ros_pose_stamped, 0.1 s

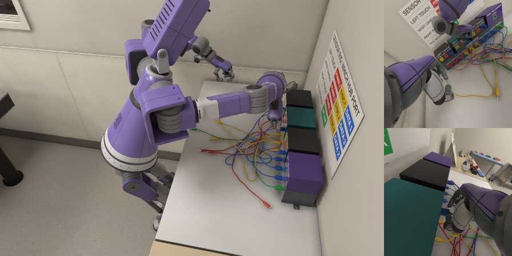R 556 -150 120, 20 -20 -96, -64 -77 3, 10, tips 13 29 107, 18 64 109, 6 45 62, -10 43 56. L 429 188 188, 14 -12 -98, -77 60 -19, 7, tips 17 -31 106, 18 -63 108, 6 -43 74, -10 -40 66. Base. Camera -97 -932 1041, 21 69 -69, 95 -31 -3
right_pose: {position: {x: 0.5560, y: -0.1500, z: 0.1196}, orientation: {x: 0.932, y: -0.333, z: 0.128, w: 0.062}}
right_gripper: {position: 0.0102}
right_thumb: {thumb_x: 0.0133, thumb_y: 0.0294, thumb_z: 0.1067}
right_index: {index_x: 0.0185, index_y: 0.0638, index_z: 0.1090}
right_middle: {middle_x: 0.0064, middle_y: 0.0454, middle_z: 0.0624}
right_ring: {ring_x: -0.0102, ring_y: 0.0429, ring_z: 0.0555}
left_pose: {position: {x: 0.4286, y: 0.1883, z: 0.1879}, orientation: {x: -0.436, y: 0.895, z: -0.086, w: 0.037}}
left_gripper: {position: 0.0072}
left_thumb: {thumb_x: 0.0170, thumb_y: -0.0310, thumb_z: 0.1062}
left_index: {index_x: 0.0179, index_y: -0.0629, index_z: 0.1081}
left_middle: {middle_x: 0.0064, middle_y: -0.0435, middle_z: 0.0745}
left_ring: {ring_x: -0.0098, ring_y: -0.0403, ring_z: 0.0661}
base: {forward: 0.0000, left: 0.0000, turn_left: 0.000}

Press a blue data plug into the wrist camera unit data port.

right_pose: {position: {x: 0.5369, y: -0.1386, z: 0.1436}, orientation: {x: 0.931, y: -0.334, z: 0.137, w: 0.059}}
right_gripper: {position: 0.0130}
right_thumb: {thumb_x: 0.0163, thumb_y: 0.0284, thumb_z: 0.1067}
right_index: {index_x: 0.0176, index_y: 0.0662, index_z: 0.1081}
right_middle: {middle_x: 0.0065, middle_y: 0.0444, middle_z: 0.0684}
right_ring: {ring_x: -0.0102, ring_y: 0.0419, ring_z: 0.0615}
left_pose: {position: {x: 0.4285, y: 0.1886, z: 0.1879}, orientation: {x: -0.436, y: 0.895, z: -0.086, w: 0.037}}
left_thumb: {thumb_x: 0.0173, thumb_y: -0.0311, thumb_z: 0.1057}
left_index: {index_x: 0.0179, index_y: -0.0626, index_z: 0.1081}
left_middle: {middle_x: 0.0064, middle_y: -0.0436, middle_z: 0.0746}
left_ring: {ring_x: -0.0098, ring_y: -0.0399, ring_z: 0.0660}
base: {forward: 0.0001, left: 0.0000, turn_left: 0.000}
